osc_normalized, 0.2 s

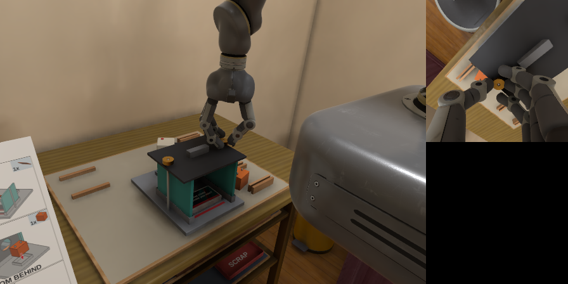R 523 -90 176, 0 0 -100, 68 74 0, 18, tips 0 -18 175, 30 11 175, 0 23 178, -30 11 175. Base. Camera 19 363 504, 69 -57 -45, -61 -79 7

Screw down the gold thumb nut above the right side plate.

[0.000, 0.000, 0.000, 0.002, 0.001, -0.700, 0.96, 0.000, -0.031, 0.015, 0.000, 0.009, 0.004, 0.000, 0.015, 0.006, 0.000, 0.012, 0.004, 0.000, 0.000, 0.000]
